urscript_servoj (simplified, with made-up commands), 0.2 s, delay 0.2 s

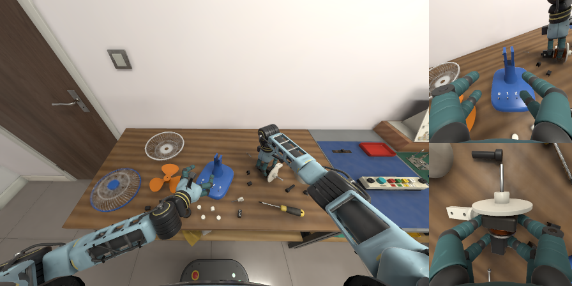R joints 52 21 -51 50 -138 95 71, 543 -270 48, -17 -18 -97, -64 77 -3, 49, tips 18 -31 130, 19 34 131, -19 14 127, -19 -22 130. L joints 12 44 -62 134 -24 -59 143, 427 55 174, 84 -32 -44, -42 -89 -16, 69, tips 19 43 131, 19 -42 131, -19 -42 131, -19 43 131. Torso joints 781. Base. Head 0 47. Camera 134 -1 681, 68 0 -73, 0 -100 0
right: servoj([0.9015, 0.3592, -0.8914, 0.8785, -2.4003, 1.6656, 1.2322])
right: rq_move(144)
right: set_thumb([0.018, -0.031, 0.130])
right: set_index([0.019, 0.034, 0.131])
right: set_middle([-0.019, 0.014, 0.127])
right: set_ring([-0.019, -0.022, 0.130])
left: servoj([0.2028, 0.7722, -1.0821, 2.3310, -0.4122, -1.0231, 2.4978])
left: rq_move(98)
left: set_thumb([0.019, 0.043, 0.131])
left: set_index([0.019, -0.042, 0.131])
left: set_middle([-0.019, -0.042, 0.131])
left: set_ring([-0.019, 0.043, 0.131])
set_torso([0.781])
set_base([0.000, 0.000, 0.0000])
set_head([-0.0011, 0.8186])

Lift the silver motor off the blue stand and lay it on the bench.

right: servoj([0.9028, 0.3552, -0.8929, 0.8754, -2.4034, 1.6631, 1.2356])
right: rq_move(176)
right: set_thumb([0.018, -0.025, 0.129])
right: set_index([0.019, 0.023, 0.129])
right: set_middle([-0.019, 0.010, 0.125])
right: set_ring([-0.019, -0.016, 0.128])
left: servoj([0.2019, 0.7734, -1.0821, 2.3310, -0.4136, -1.0218, 2.4990])
left: set_thumb([0.019, 0.042, 0.131])
left: set_index([0.019, -0.043, 0.131])
set_base([0.000, 0.000, 0.0002])
